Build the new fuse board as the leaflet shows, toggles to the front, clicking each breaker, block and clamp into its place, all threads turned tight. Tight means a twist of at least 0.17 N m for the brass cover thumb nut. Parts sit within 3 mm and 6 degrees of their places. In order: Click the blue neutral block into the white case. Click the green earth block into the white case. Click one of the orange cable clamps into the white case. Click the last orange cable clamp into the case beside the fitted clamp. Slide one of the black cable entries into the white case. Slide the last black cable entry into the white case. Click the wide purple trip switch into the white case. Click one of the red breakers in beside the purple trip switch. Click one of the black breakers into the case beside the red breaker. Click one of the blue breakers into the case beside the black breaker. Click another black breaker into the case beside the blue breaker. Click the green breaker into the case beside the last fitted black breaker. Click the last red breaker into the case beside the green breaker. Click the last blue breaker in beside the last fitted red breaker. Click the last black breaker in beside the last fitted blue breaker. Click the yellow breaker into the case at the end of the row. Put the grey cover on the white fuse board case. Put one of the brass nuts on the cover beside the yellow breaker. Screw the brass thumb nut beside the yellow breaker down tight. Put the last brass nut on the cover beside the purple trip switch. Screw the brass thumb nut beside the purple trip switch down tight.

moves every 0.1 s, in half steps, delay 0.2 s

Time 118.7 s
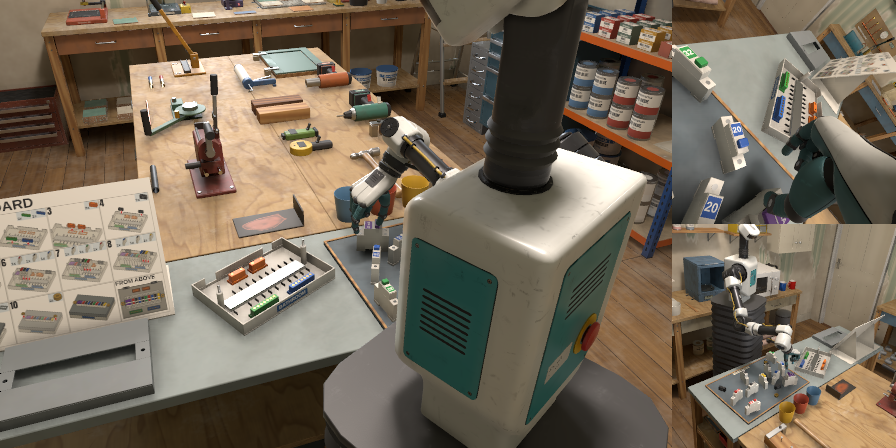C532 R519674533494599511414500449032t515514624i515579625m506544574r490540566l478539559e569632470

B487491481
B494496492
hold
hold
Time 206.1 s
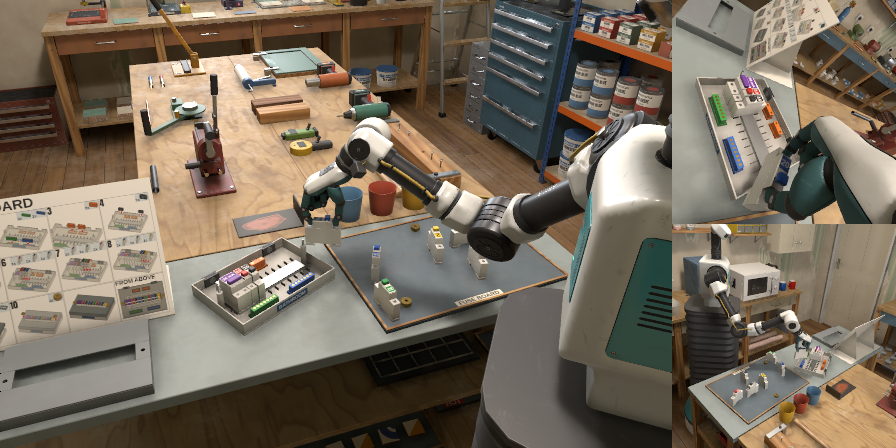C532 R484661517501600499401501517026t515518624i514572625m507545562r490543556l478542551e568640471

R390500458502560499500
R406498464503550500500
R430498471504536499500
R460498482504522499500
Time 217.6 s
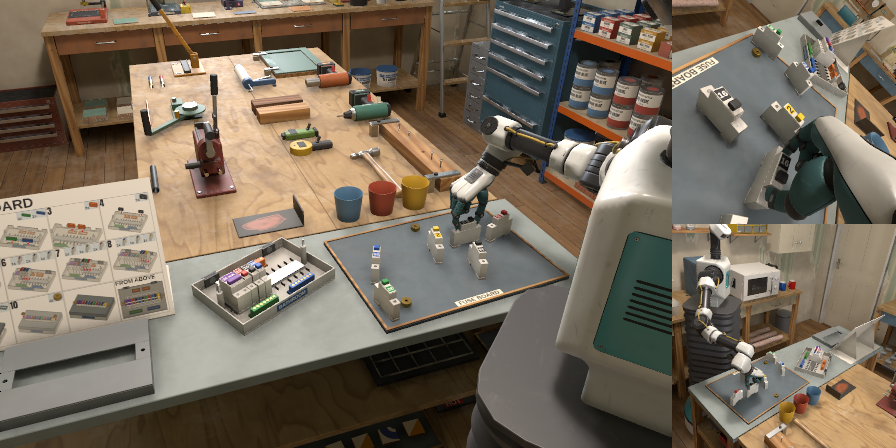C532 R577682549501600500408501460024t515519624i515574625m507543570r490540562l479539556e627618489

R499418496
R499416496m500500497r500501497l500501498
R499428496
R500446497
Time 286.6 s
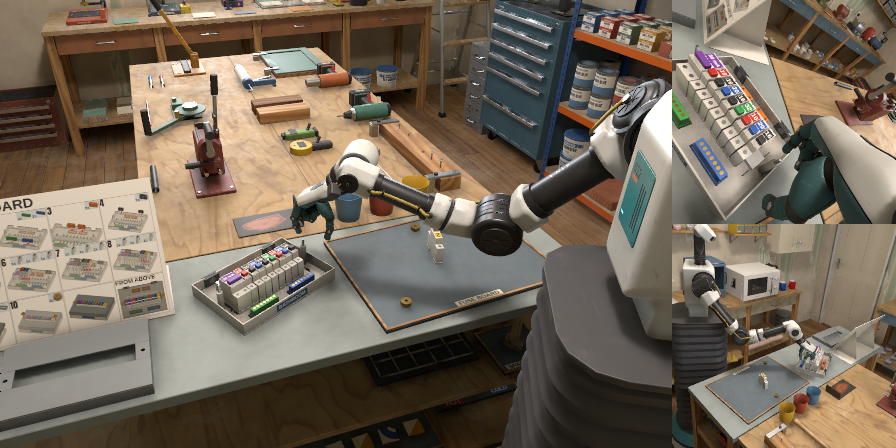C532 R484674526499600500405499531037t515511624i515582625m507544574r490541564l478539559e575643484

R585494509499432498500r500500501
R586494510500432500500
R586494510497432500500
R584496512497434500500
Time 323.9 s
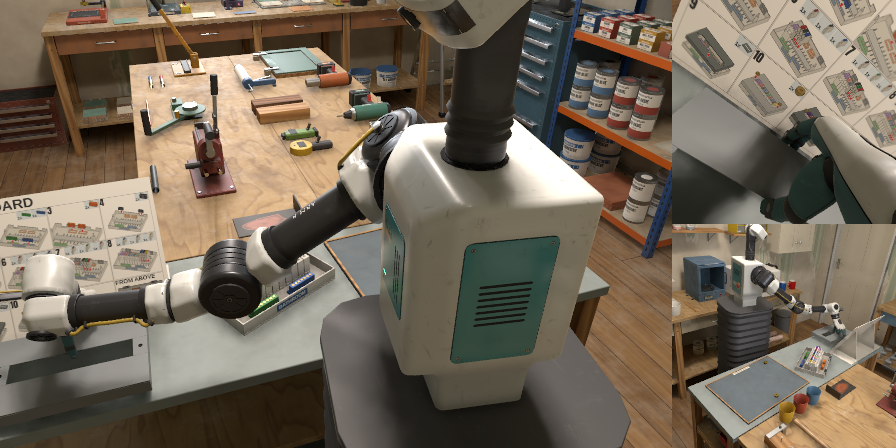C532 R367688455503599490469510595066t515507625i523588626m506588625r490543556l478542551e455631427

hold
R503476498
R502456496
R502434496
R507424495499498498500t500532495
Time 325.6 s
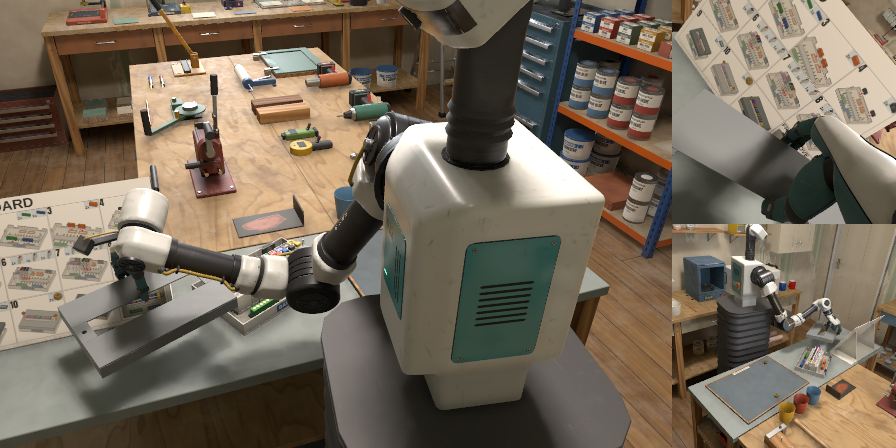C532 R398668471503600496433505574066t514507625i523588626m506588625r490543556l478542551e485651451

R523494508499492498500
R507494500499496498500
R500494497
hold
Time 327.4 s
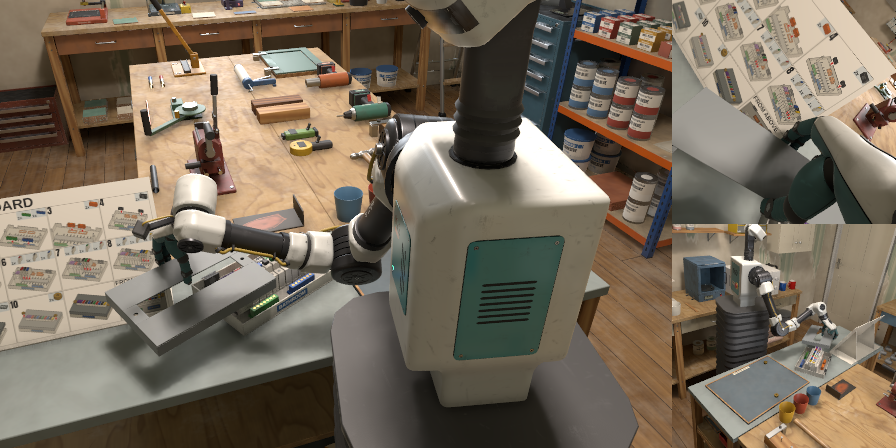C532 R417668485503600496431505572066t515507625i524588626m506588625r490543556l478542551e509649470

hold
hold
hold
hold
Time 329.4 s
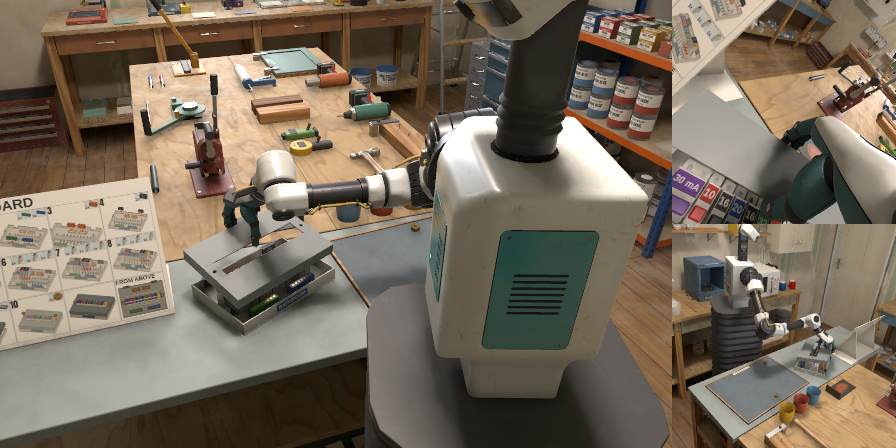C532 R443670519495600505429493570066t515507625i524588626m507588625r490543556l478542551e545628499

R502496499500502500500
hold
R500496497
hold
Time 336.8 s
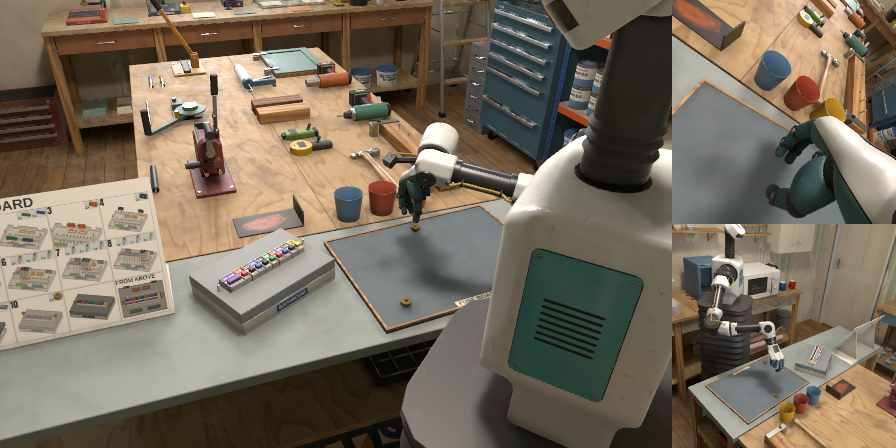C532 R540669538504599487474514596034t515522624i524571625m506571625r490540566l479539560e611627473

Rt500499500i500502501m500499500
Rt500491501i498511502m499490494
Rt500479501i496523501m499478477
Rt500471499i494527499m500478462
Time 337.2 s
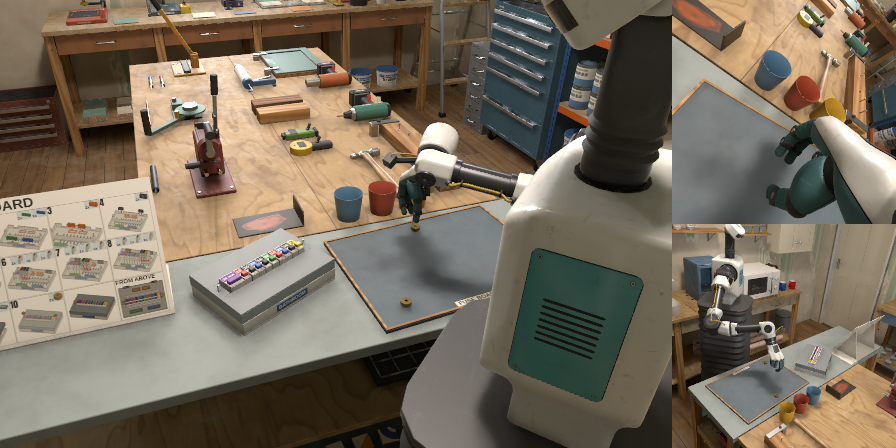C532 R540669538504599487474514596035t515522624i524573626m506570625r490540566l479539560e611627473

Rt500475497i494522496m501485460
Ri495511497m501497478
Rm501497491
Rm500499496
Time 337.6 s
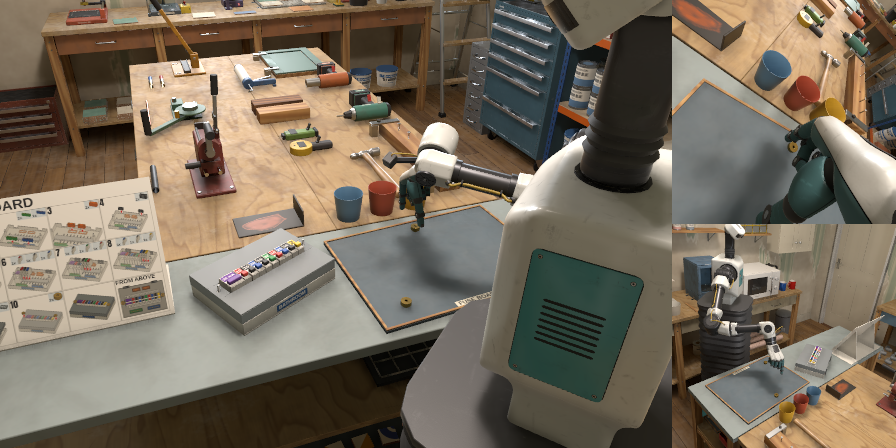C532 R540669538504599487474514596067t515491624i517602625m506544581r490540566l479539560e611627473

hold
hold
hold
hold
R501498509503490500500t500513502i500494502
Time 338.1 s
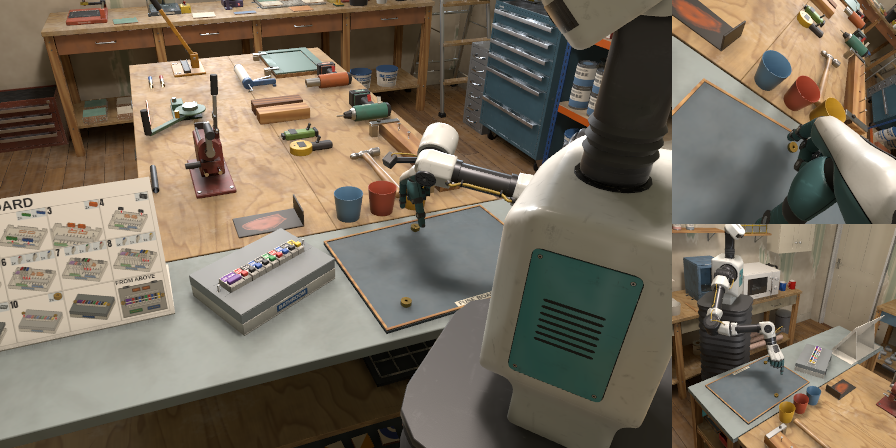C532 R540669538504599487474514596072t515488623i515605624m506543575r490540566l479539560e611627473

R505500524504478502500t500518502i500489502
R511504544507462503500t500516501i500488501
R515506556508450504500t500512500i500489500
R517506566509442506500t500512500i500491500
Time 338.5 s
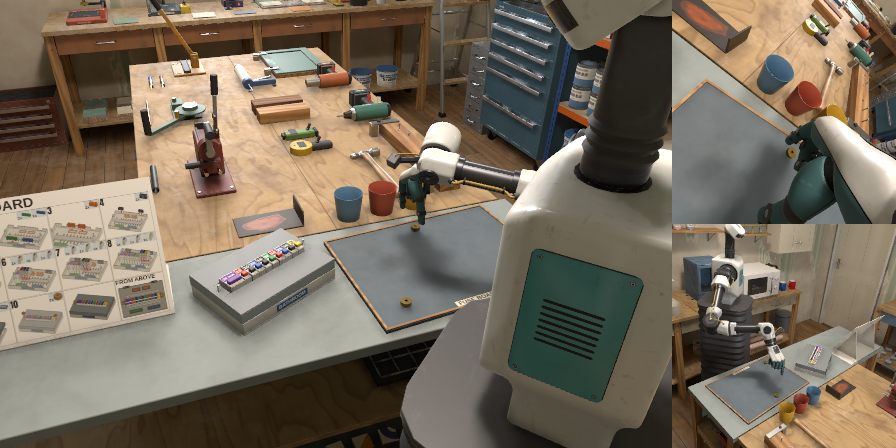C532 R541669541504599489465512593053t515502625i515596626m506543575r490540566l479539560e612625474

R519506568509440506500t500515500i500489500
R519504568509442509500t500512500i500490500
R517504562507448507500t500503500i500490500
R513502550506458508500t500501500i500490500
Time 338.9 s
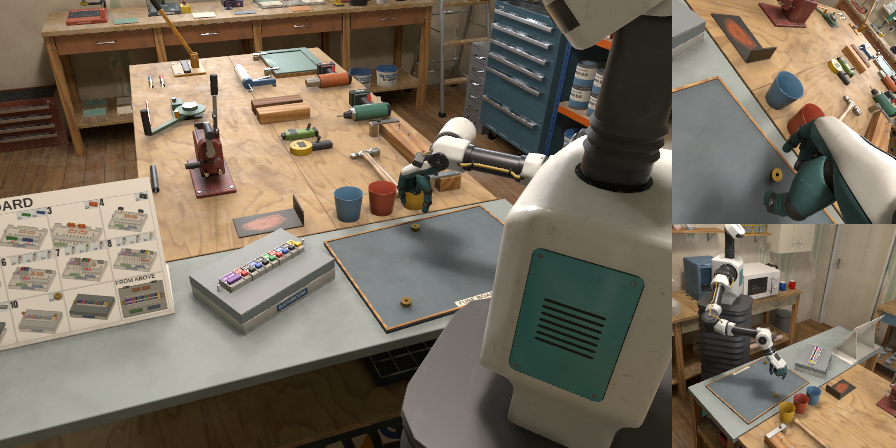C532 R545671555504600496432506573030t515518625i515583626m506543575r490540566l479539560e614618478

R509502533505468507500t500502500i500494500
R504500517502480503500i500496499m500501499
Rt501514497i501486497m500500498r500500498l500500498
R500496497t500501500i499499500m500501500r500500501l501500500
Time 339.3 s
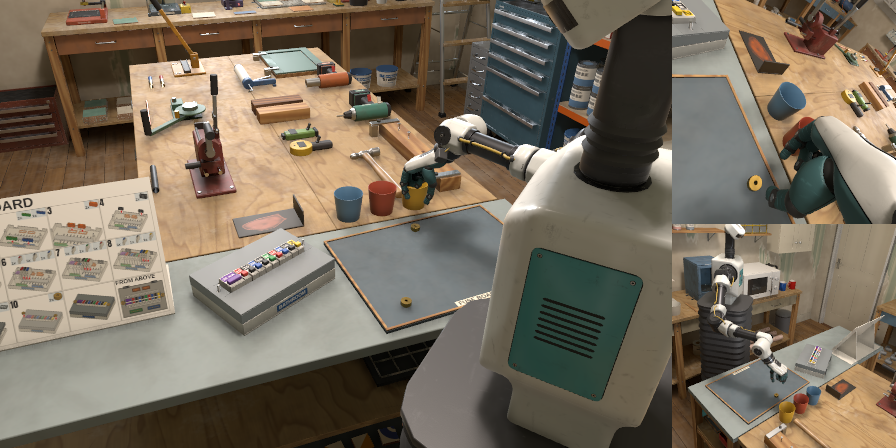C532 R547673564500600499415500552022t515521625i515573626m506543575r490540566l479539560e606618481

Rm500500501r500500501l500500501
Ri499506501l500500501
hold
hold
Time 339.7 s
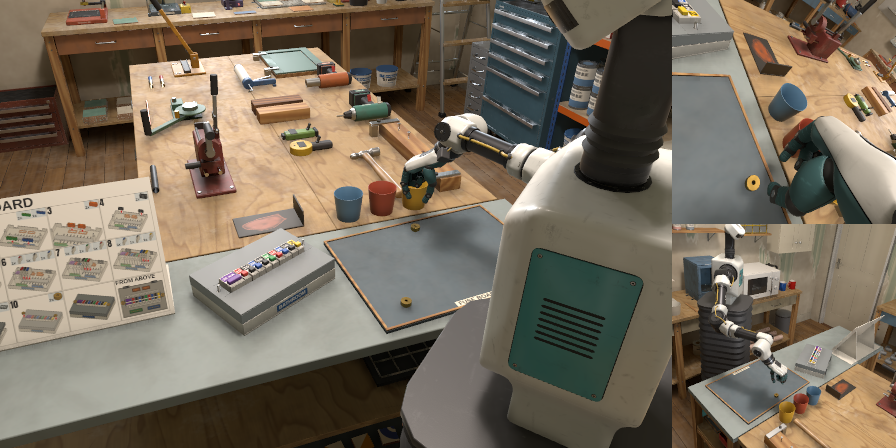C532 R547673565500600499414500550018t515524624i515570625m506544574r490540566l479539560e604618482

hold
R499494496
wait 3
R500512497
R502530499
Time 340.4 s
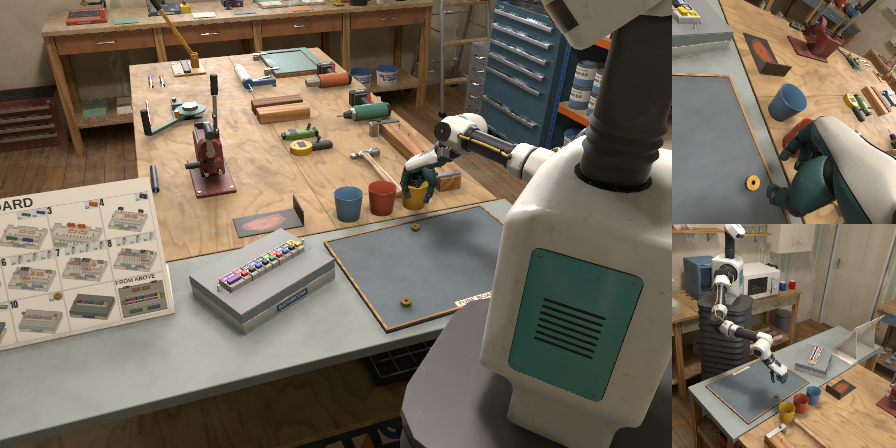C532 R547672565500600500414500551019t515523625i515571625m506543575r490540566l478539560e604618482

R502552499
R500564500503500500500
R499572496
R499566496
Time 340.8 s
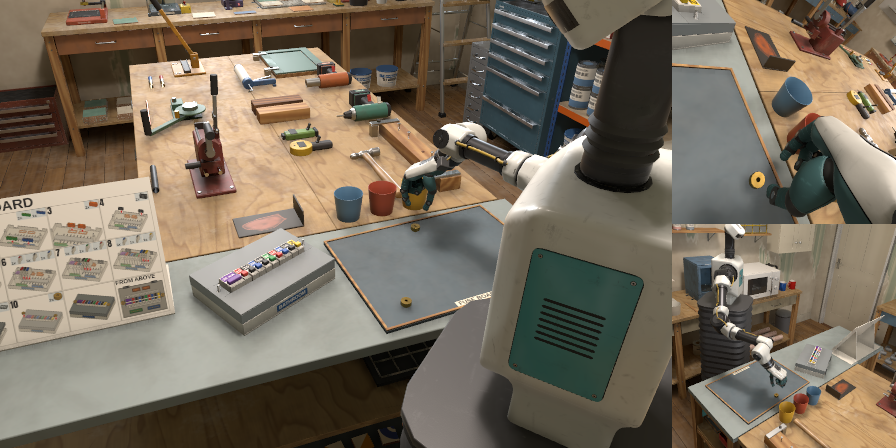C532 R548680565500600499414500551019t515523625i515571625m506543575r490540566l478539560e601621481

R499552496
R500534497
R500516497
hold
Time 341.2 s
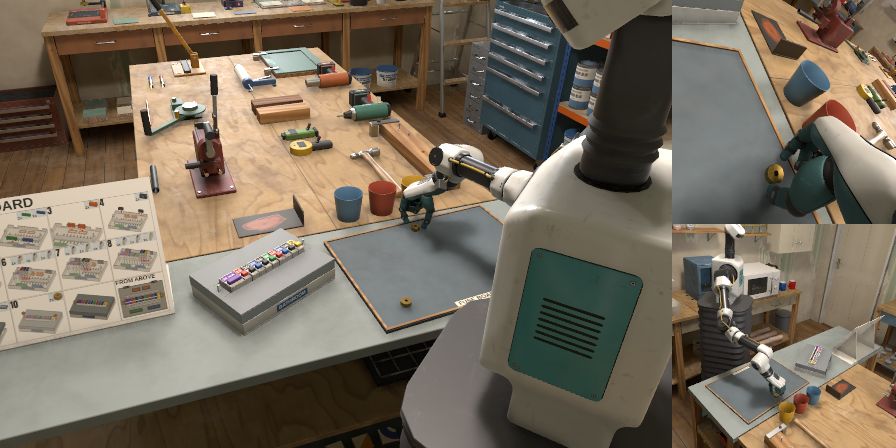C532 R547693565500600500414499551019t515523625i515571625m506543575r490540566l478539560e594626480

hold
hold
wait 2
R501494494
hold
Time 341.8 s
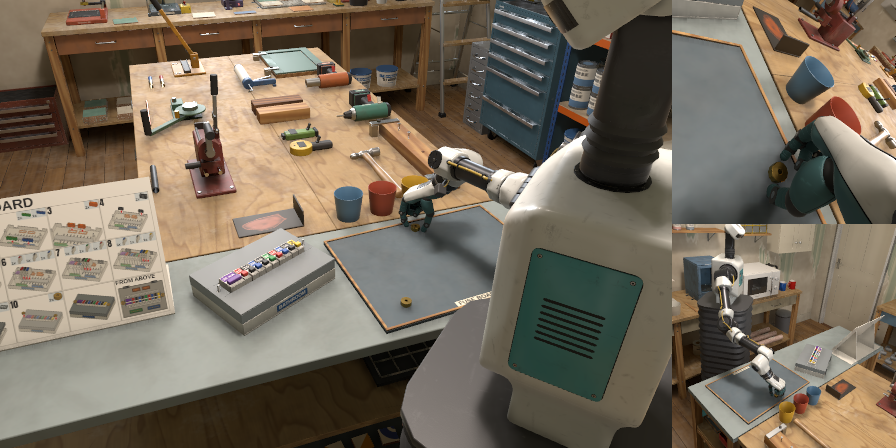C532 R548695565500600500414500551019t515523625i515571625m506543575r490540566l478539560e592627480

hold
hold
Rt500506500i500494500
Ri500489500
Rt500506500i500494500
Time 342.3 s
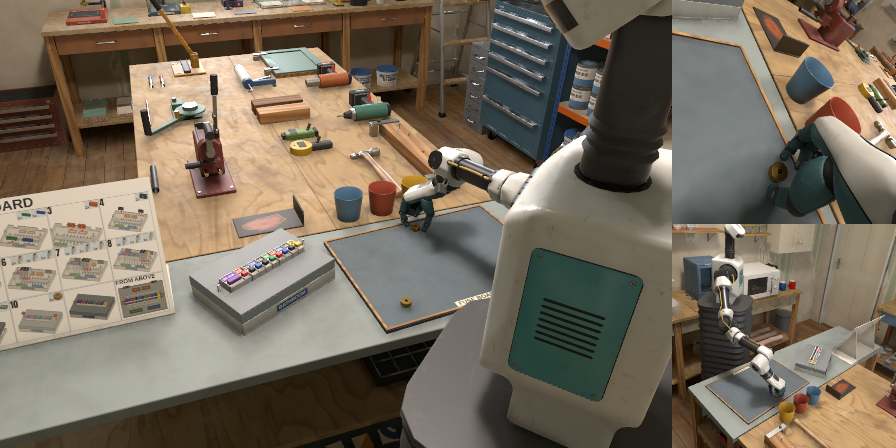C532 R548694565500600500414499551019t515523625i515571625m506543575r490540566l478539560e592627479

Rt500505500i500494500
Rt501504499i501496499m500500499
Rt501508497i502491497m500500498r500500498l501500498
Rt501512496i502487496m500500497r500500497
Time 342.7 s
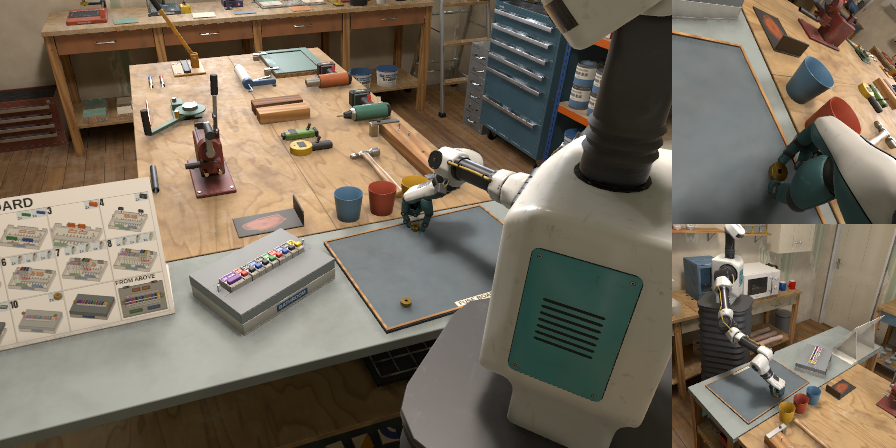C532 R548694565500600500414499551011t515528625i515564626m506543574r490540566l478539560e592627479

R499494496m500500497r500500497l501500497
Rt501512497m500500497r500500497
Rm500500497r500500497l500500498
R500492497m500500497r500500497l500500498
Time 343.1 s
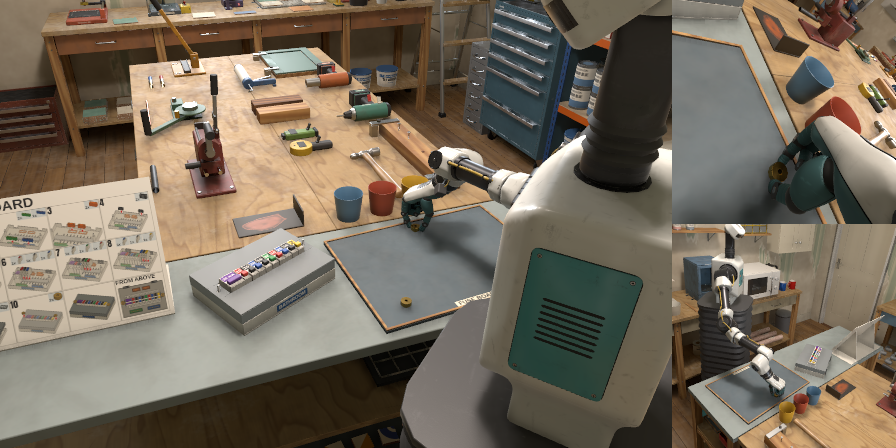C532 R548694565500600500414499551010t515528624i515563626m506544571r490540563l479539557e592627479

R500478497
R499458496m500500497r500500497l500501498
R501430494
R497408492m500500497r500501498l500501498
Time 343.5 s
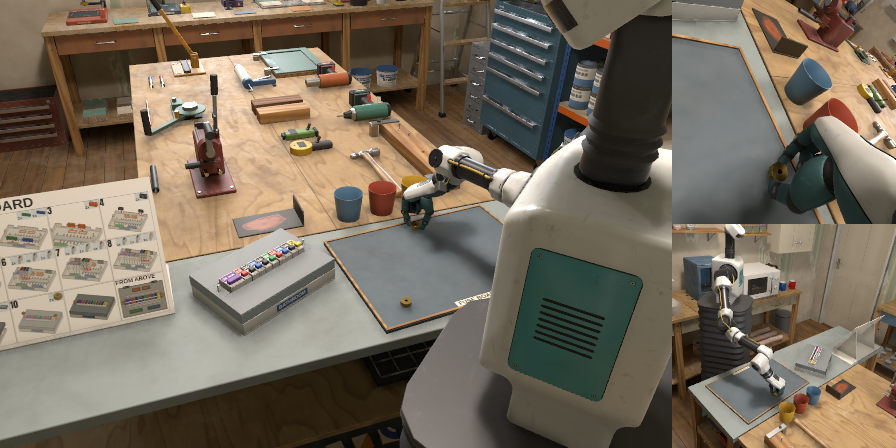C532 R548692565500600501414500551010t515528624i515563626m506544568r490540560l479539555e593627480

R477404485
R452416473500498500500m500500497r500501499l500501498
R421448461500496500500
R399476451500494500500m500501498r499501499
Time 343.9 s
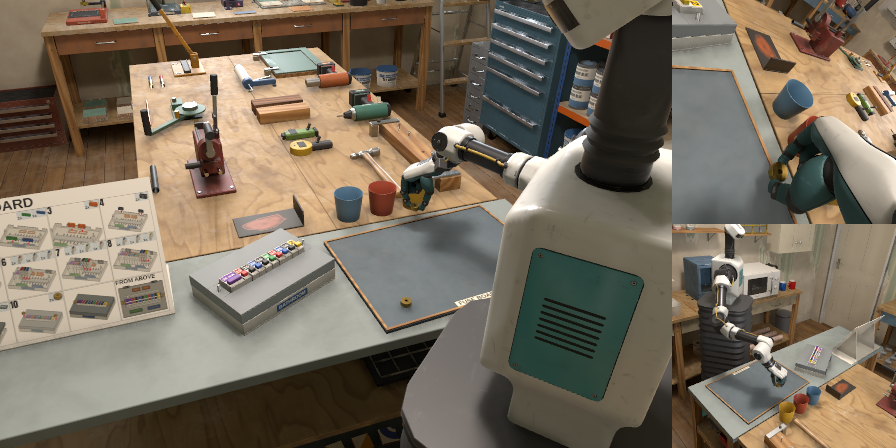C532 R545676563500600501414499550010t515528624i515563626m506544565r490541558l479541552e602621481

R387494445498494501500
R387496445498494501500
R389496444500494500500r500501499
R390496445500494500500
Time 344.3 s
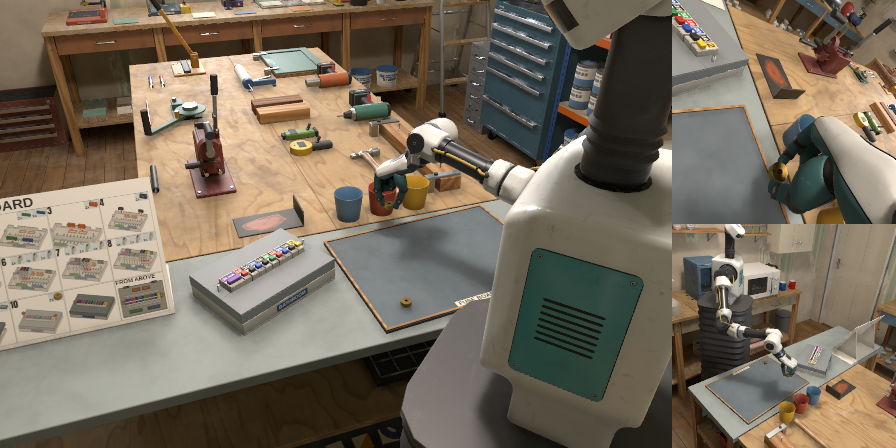C532 R526672554500600500412500547011t515528624i515563626m506545562r490542557l478541551e595627479

R390496445500494500500
R390496445500494500500
R390496445500494500500
R390496445502494499500
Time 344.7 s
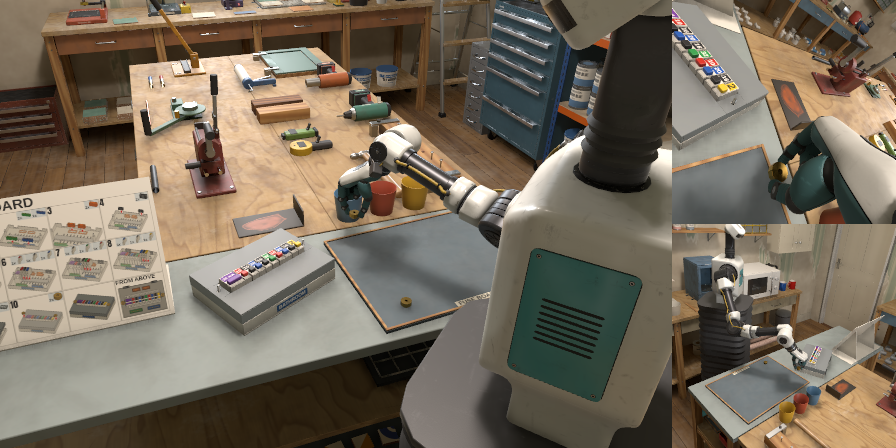C532 R503672544500600500410500544011t515528624i515563626m506545562r490542556l478542551e577636474

R397498448502494499500
R409500451
R436508465500496500500
R463516479
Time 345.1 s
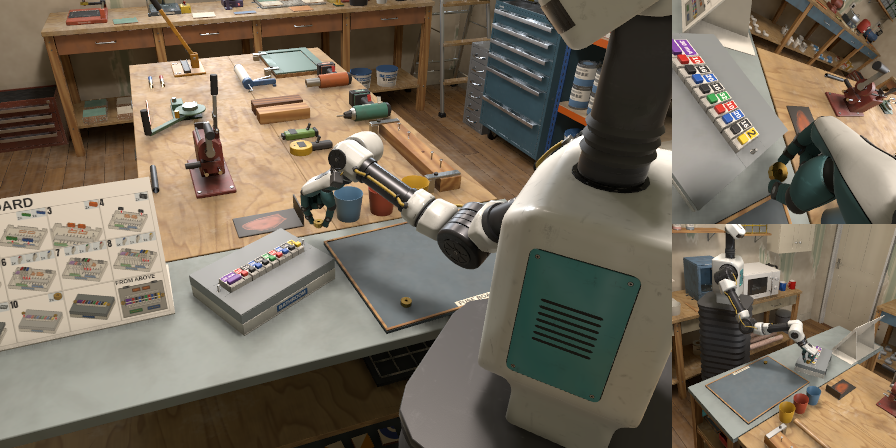C532 R482672534500600500408500540011t515528624i515563626m506545562r490542556l478541551e557638466

R489514491
hold
R500496497
hold
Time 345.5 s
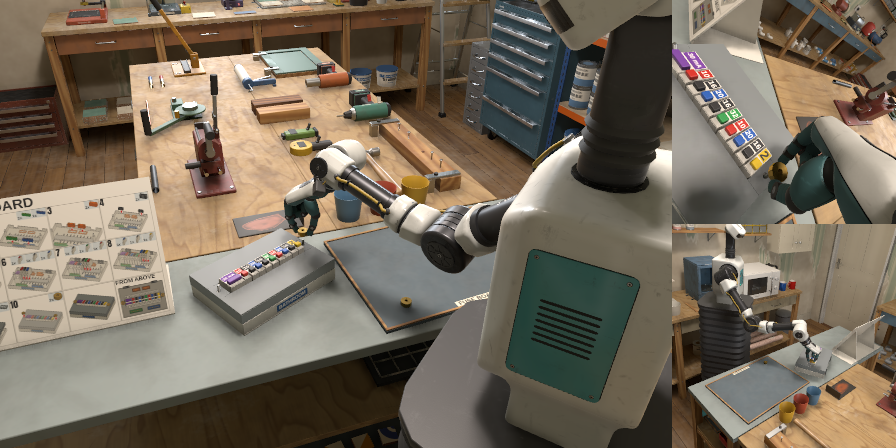C532 R475675531500600500408500539011t515528624i515563626m506545562r490542556l478542551e549637463

hold
R499506496
R499516496
R499520496
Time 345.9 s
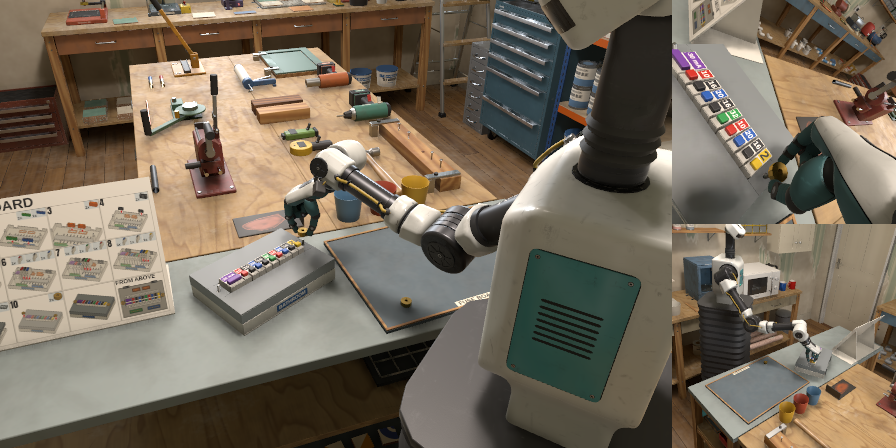C532 R475675531500600500408500539011t515528624i515563626m506545562r490542556l478541551e548637463

R500516497
R500514497
R500512497501506502500
R500506497501530502500
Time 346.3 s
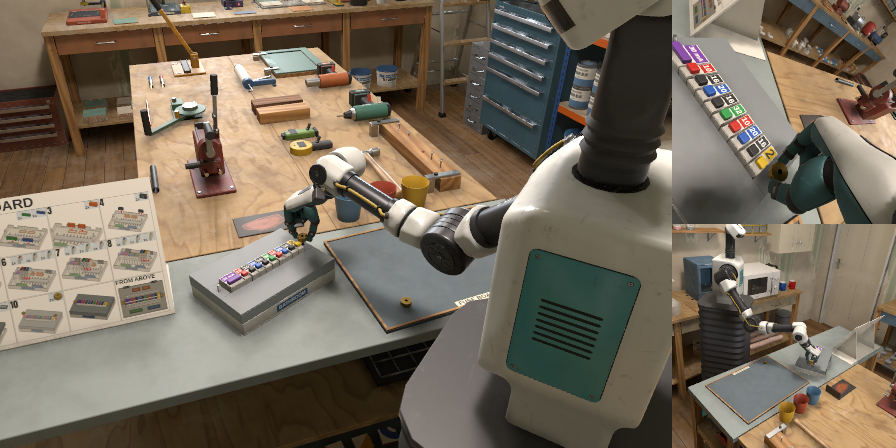C532 R475679531500600500408500539011t515528624i515563626m506545562r490542556l478542551e548638462

R500500497500556500500
R499498496500570500500
R499498496500574500500
R499498496500576500500
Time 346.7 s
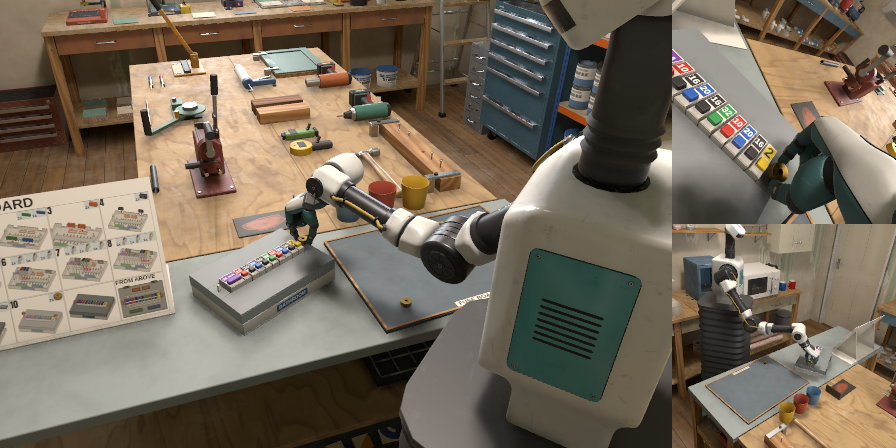C532 R475681531500600500420500560011t514528624i515563626m506545562r490542556l478542551e548640459

R499498496500572500500
R499496496502548499500
hold
hold
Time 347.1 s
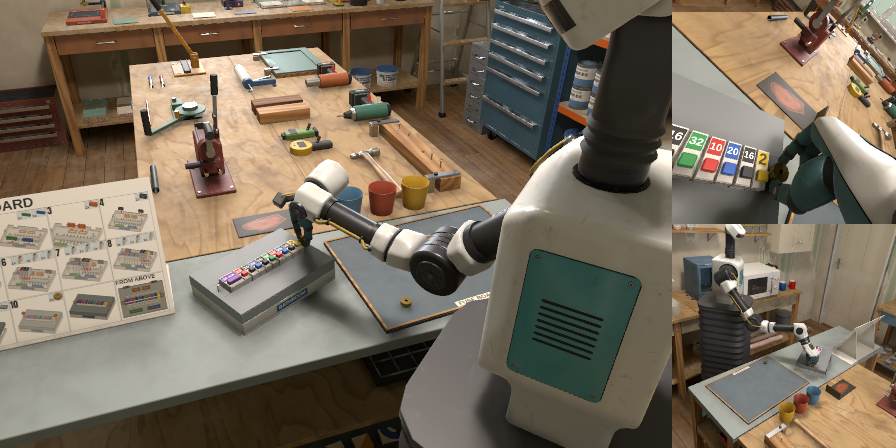C532 R475681531500600500457500590010t513528624i515563626m506545562r490542556l478541551e542642452

R500496497500502500500
hold
hold
R499498496t502506499i501494499
Rt499500500i500499500
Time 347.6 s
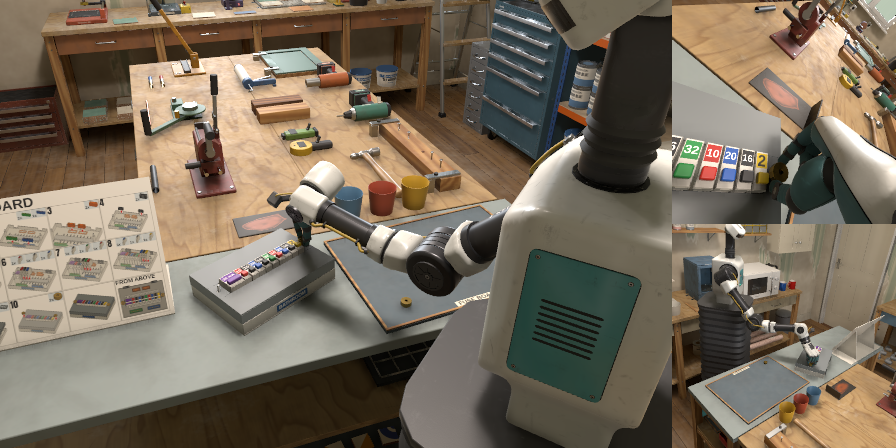C532 R475681531500600500461500592010t513528624i515563626m506545562r490542556l478542551e540641451

Rt500498500i500502500
Rt501496500i500504500
Rt501496500
Rt500499500i500503500m500500501r500500501
Rt501501500m500499504r500498502l501498502
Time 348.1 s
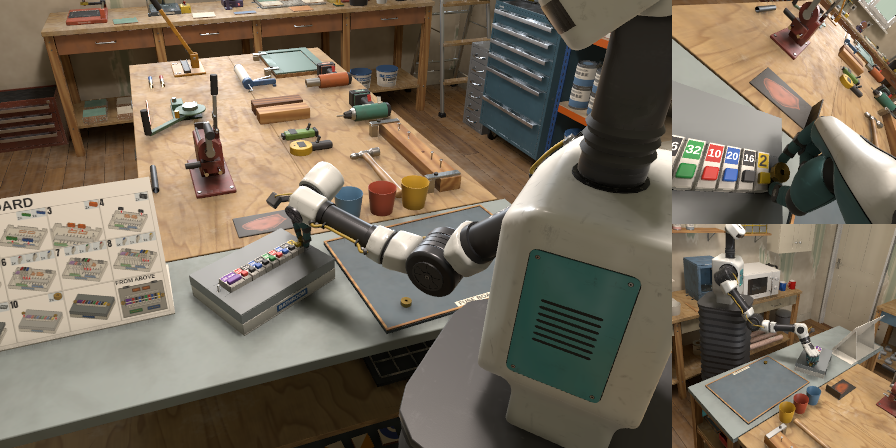C532 R475681531500600500461500592015t513525624i515566626m506545562r490542556l478541551e540641451

Rm500499504r500498502
Rm500499505r500498503l501498503
Rm500500505r500500506l500500504
R500494497500478500500m500500505r500500505l500500503
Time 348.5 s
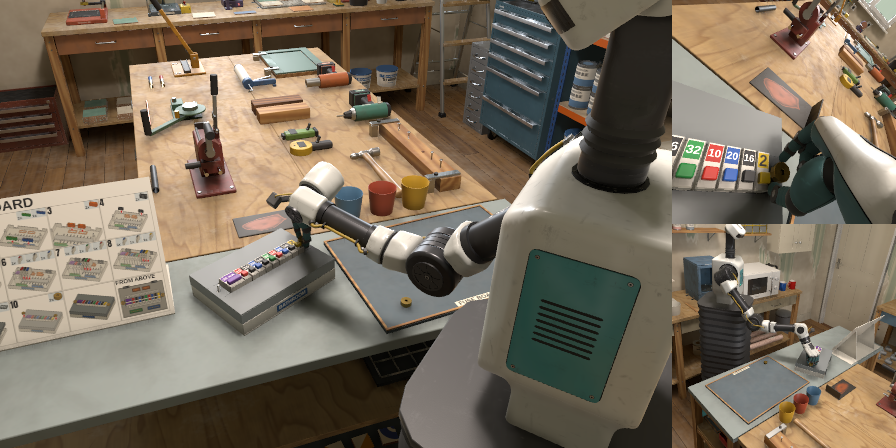C532 R475681531500600500461500592016t514525624i515569626m506544566r490540558l479540553e540641451

R502494496500440500500m500500505l500499503
R503494498500426500500m500500502r500500502l500500502
R503494498501452502500m500500502r500500502l500500502
Rt501500500m500500502r500500502
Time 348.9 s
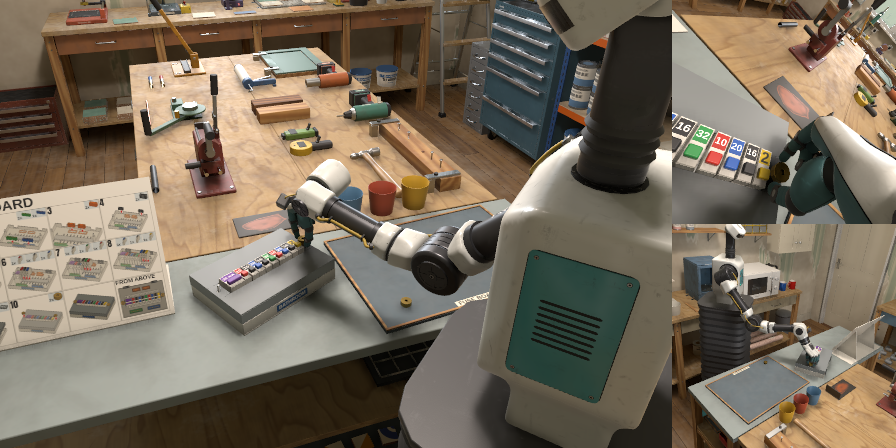C532 R475681531500600500440500580016t514526624i515569626m506543572r490540564l479539557e543642453

Rl500500502
R498496497500500500500
hold
hold
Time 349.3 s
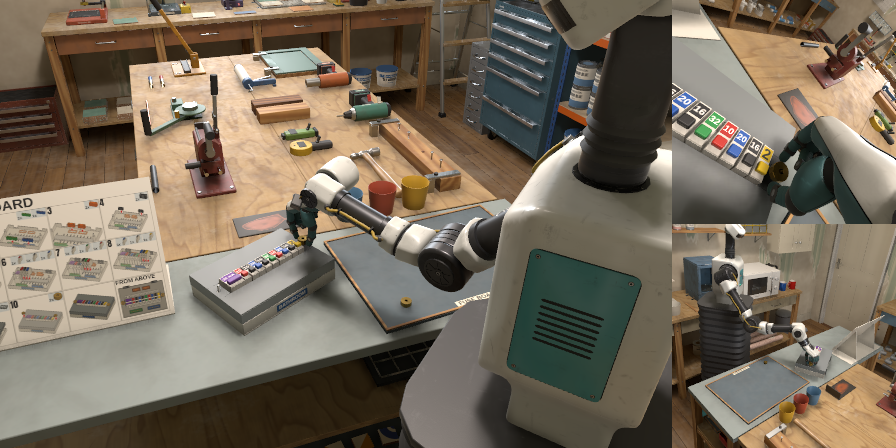C532 R475681531500600501429499571016t515525624i515569626m507543574r490540566l478539559e546642455

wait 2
R503498498
hold
R502498499
hold
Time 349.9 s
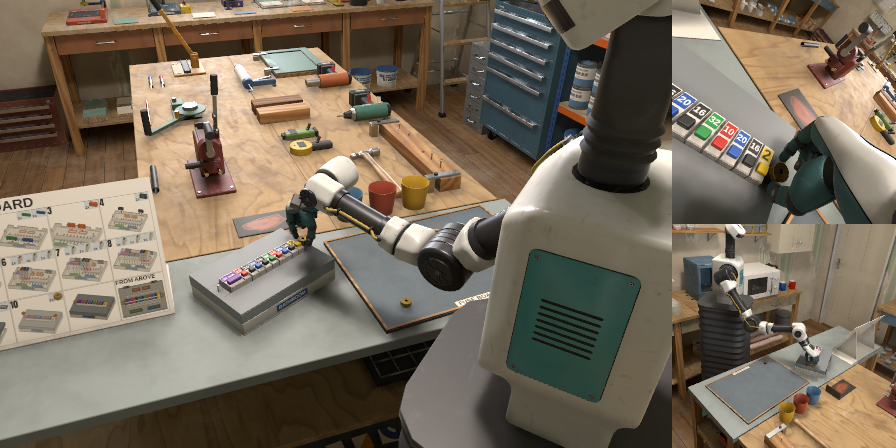C532 R475681531500600500429500571016t515525624i515569626m507543574r490540566l478539560e546642455

hold
hold
R507494485
R511494477500498500500
R516496484
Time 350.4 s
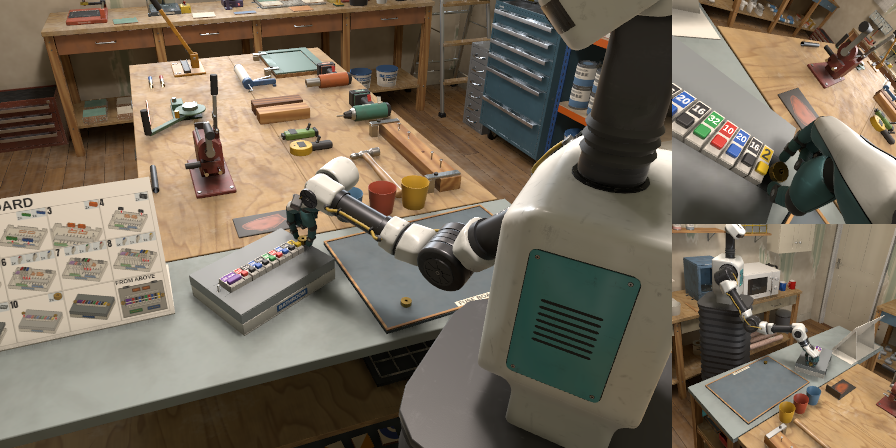C532 R475681531500600500429500571016t515525624i515569626m507543574r490540566l478539560e546642455

R518498497i500497499
R522498504i500494498
R527498503i500491498
R529496496i501490498
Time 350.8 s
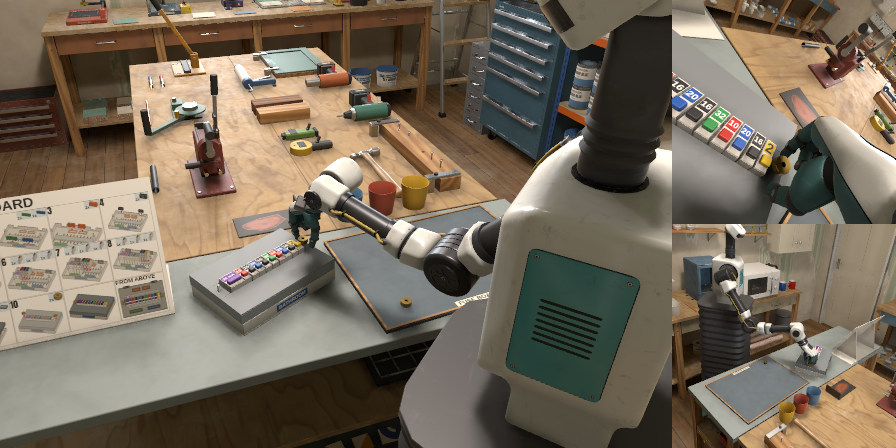C532 R477681529500600501429499570019t515526624i515575627m507543574r490540566l478539560e549644454

R524496493i501489498
R503496510i502488498
R477498533
R455496544i501494499
